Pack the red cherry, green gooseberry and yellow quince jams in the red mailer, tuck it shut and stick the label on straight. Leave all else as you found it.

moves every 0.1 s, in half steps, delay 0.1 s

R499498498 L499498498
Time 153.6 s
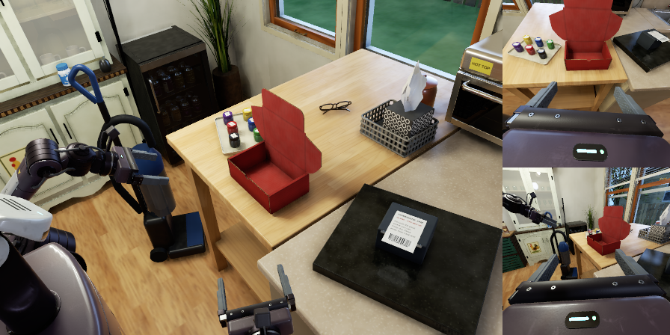C540 R487661362484507598599496516110e471710251 L425664454576554537543501410110e316670412

R499496498 L499496498
R498490497e500490500 L498488497e500490500
R498480497e497480499 L498478497e500478500
R498470497e497470499 L498470497e500468500
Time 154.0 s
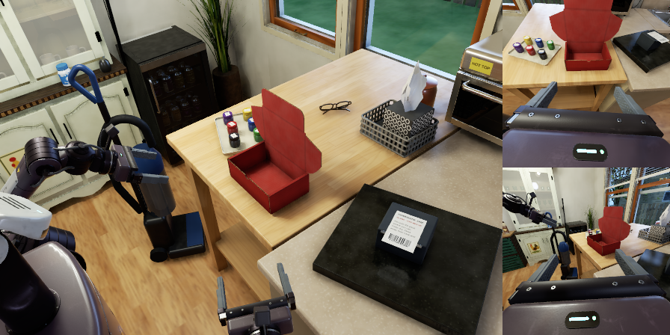C540 R487659362484507598599497516110e471709251 L425662454576554537543501410110e316669413

R501462497e500462500 L501462497e501462502
R501454497e506456501 L501454497e502456503
R499446498e511454502 L499446498e503452508
R498448497e508454502 L498448497e502454506
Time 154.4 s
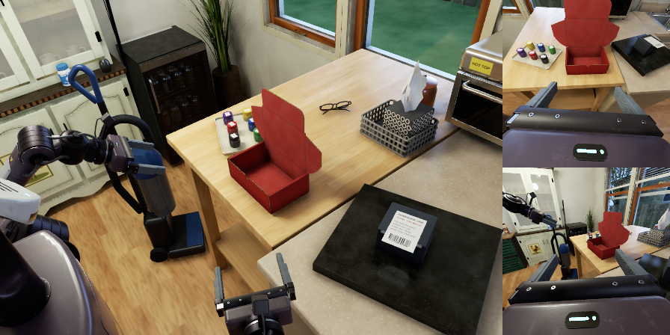C540 R487650362484507598599496516110e471701251 L425653454576554537543501410110e316661413

R498456497e500458500 L498454497e501456502
R498460497e497460499 L499458498e500458500
R499458498e500460500 L499458498e500458500
R499456498e503458501 L501458497e500458500
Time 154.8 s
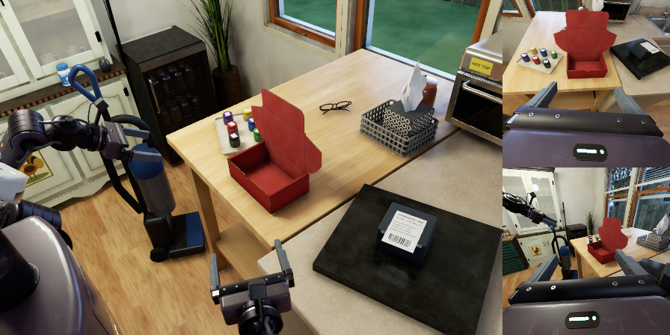C540 R487640362484507598599496516110e472691251 L425643454576554537543501410110e316651414

R501456497e503458501 L500456496e501456502
R500460496e498460501 L498458497e500458500
R498460497e498460501 L498458497e500458500
R498456497e502458499 L499456498e501458502
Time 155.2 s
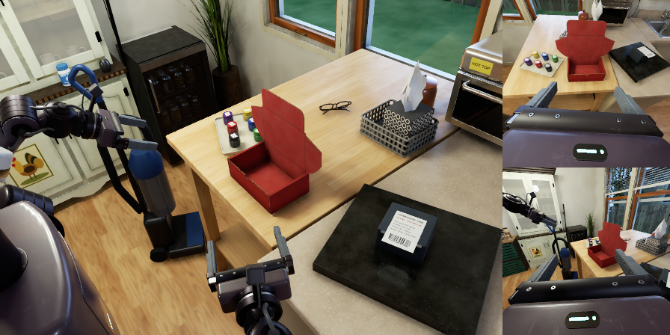C540 R487631362484507598599497516110e472682251 L425634454576554537543501410110e316642413

R498458497e500460500 L499458498e500458500
R499460498e498460501 L501460497e500460500
R499460498e498460501 L500458496e500460500
R500456496e502458499 L498456497e501458502
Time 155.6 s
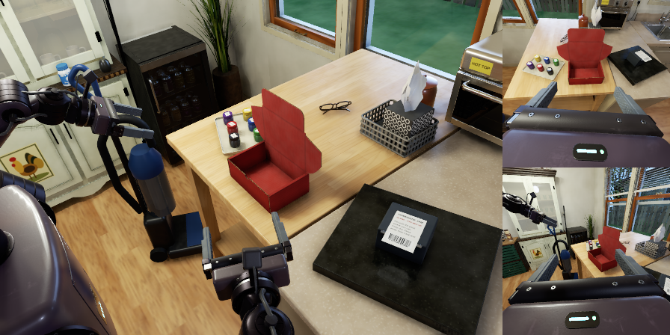C540 R487622362484507598599496516110e472673251 L425624454576554537543501410110e316632413

R500458496e502460499 L498458497e500458500
R498460497e500460500 L498458497e500458500
R499458498e501460502 L499458498e501458502
R499458498e500460500 L499458498e500460500
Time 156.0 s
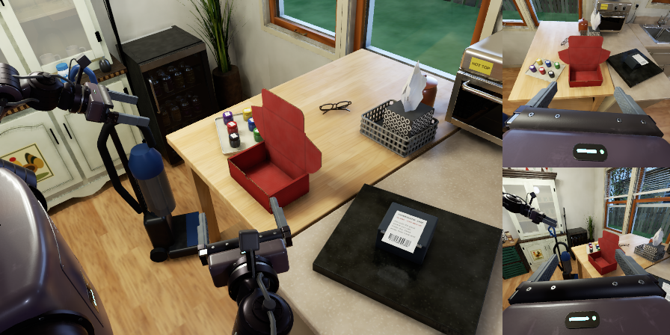C540 R487612362484507598599496516110e472664251 L425615454576554537543501410110e316623413

R499460498e497460499 L501460497e500460500
R500464496e492462498 L500464496e498460497
R500472496e489466498 L498470497e497466492
R498482497e493478497 L498482497e497478495
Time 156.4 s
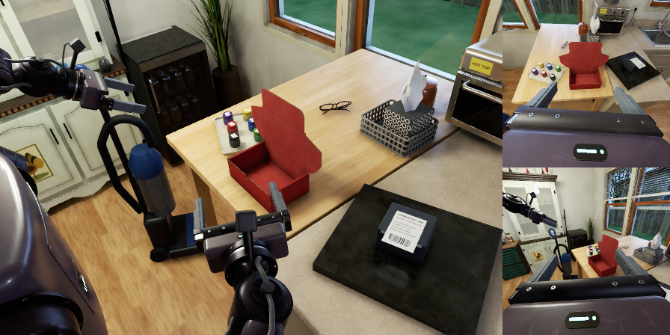C540 R487604362484507598599496516110e472655251 L425607454576554537543501410110e316614413

R498492497 L498492497
hold
hold
hold
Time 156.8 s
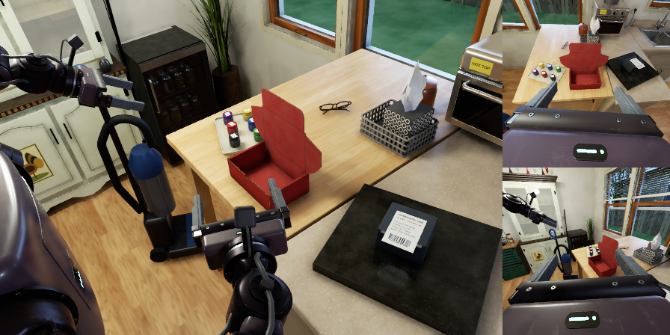C540 R487603362484507598599496516110e471652251 L425606454576554537543501410110e316612412

hold
hold
B501503500
B504509500
B507517500
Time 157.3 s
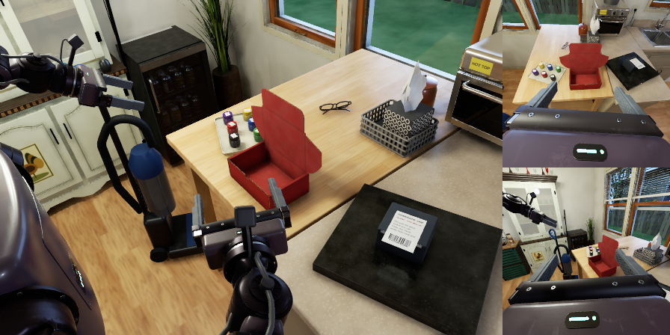C540 R487603362484507598599496516110e471652251 L425605454576554537543501410110e316612413

B510524500
B513531499
B515537499
B517542499
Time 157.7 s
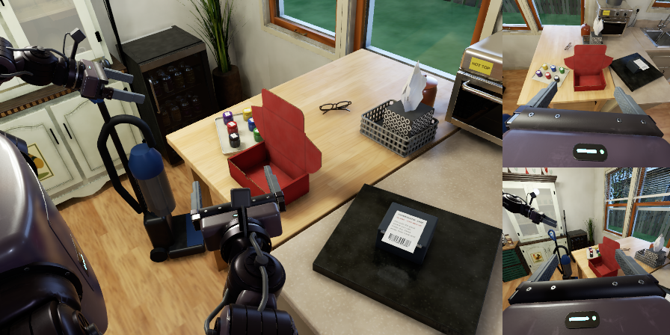C540 R485603372484507599599497516110e469652262 L423605464576554537543501410110e314612423

B519546500
B521551499
B522555499
B523557499
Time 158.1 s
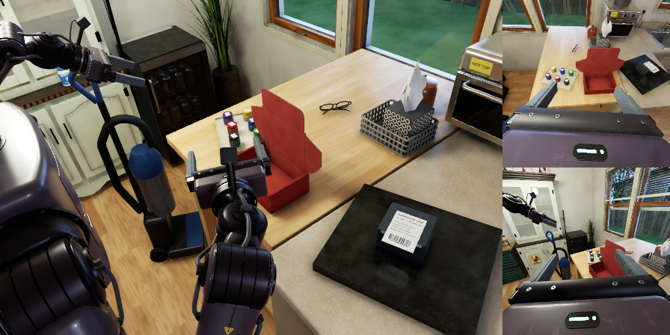C540 R480603394484507599599496516110e464652283 L419605486576554537543501410110e309612445

B524559499
B525560499
B525560499
B524559499
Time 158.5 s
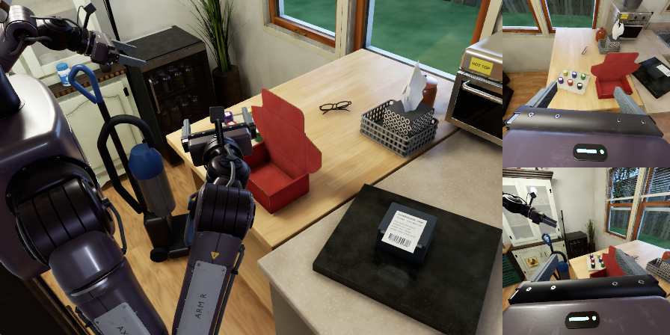C540 R475603422485507599599496516110e458652311 L414606514576554536543501410110e304612473

B523558499
B522556500
B521553500
B520548499
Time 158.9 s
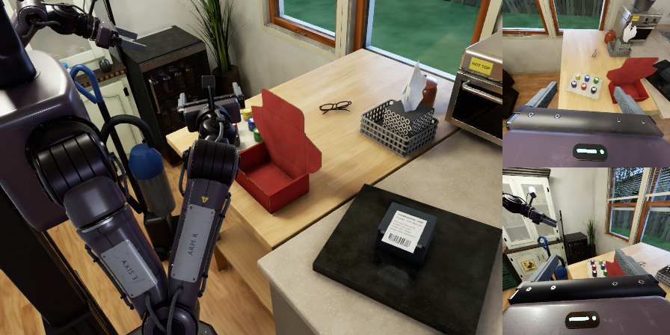C540 R469603449485507599599496515110e452652338 L408606542576554536543501410110e299612501

B518543499
B516538499
B513532499
B511526500
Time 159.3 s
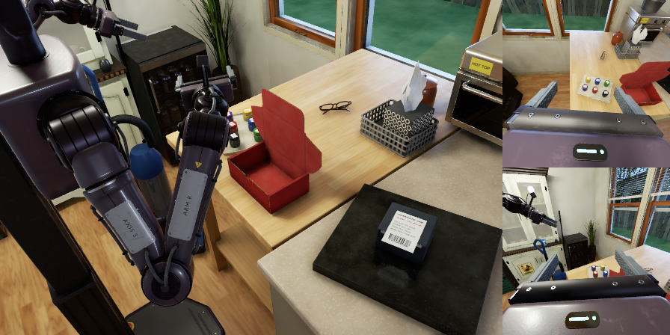C540 R465603470485507599599496515110e448652359 L404606563576554536542500409110e295612522

B508519500
B505512500
hold
hold
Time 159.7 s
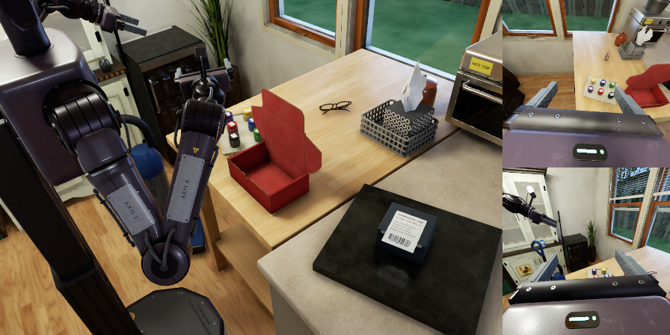C540 R463603480485507599599496515110e446652368 L403606573576554536542500409110e293612532

hold
hold
hold
hold
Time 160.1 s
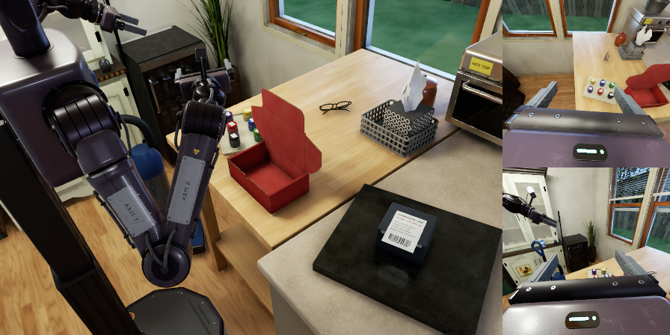C540 R463603478485507599599496515110e446652368 L403605571576554536542501409110e293612532

L509518499499500503460e530526528
L523532495497498507460e545540547
L529536493497498507460e537522538
L528540491497498507500e519500521
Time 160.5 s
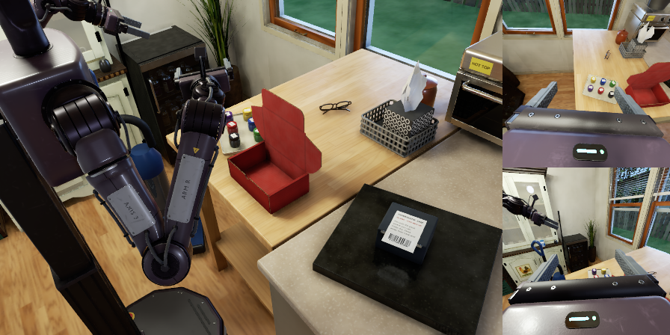C540 R463603479485507599599496515110e446652368 L405609572575556536543501410110e298616537

L537554490494498509460e500468519
L548572490493496512500e503440531
L556584490493496514500e519436547
L558586491493496514500e535436558
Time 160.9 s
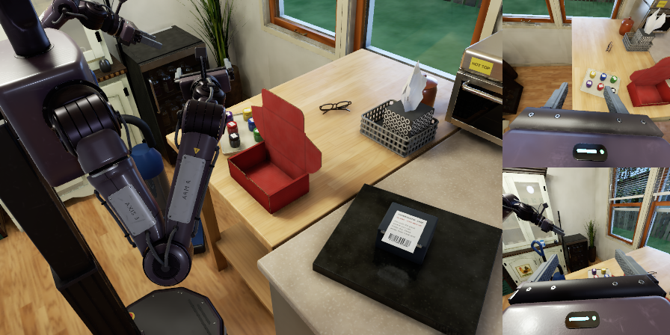C540 R463603479485507599599496515110e446652368 L414622571570563535545500411064e300610542

L558586491493496514500e555434562
L560588490492496513500
L560586490492496513500
L557584489493498514500
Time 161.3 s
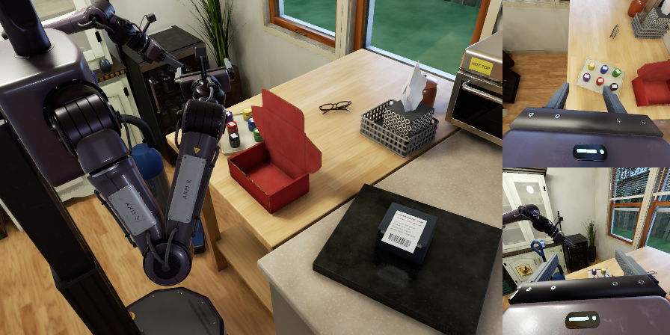C540 R463603479485507599599496515110e446652368 L428642570561572533548500412065e311596556

L557584489493498514500
L559584488490496514500
L559584488490496514500
L559586488492496513500
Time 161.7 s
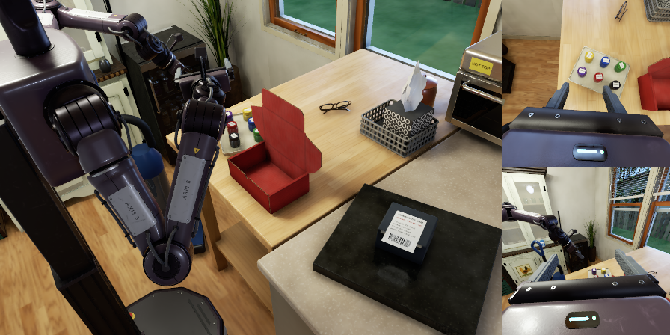C540 R463603479485507599599496515110e446652368 L441661568551581529550499413065e335584567

L559584488492496513500
L559584488493496514500
L559584488493498514500
L559582488492498513500
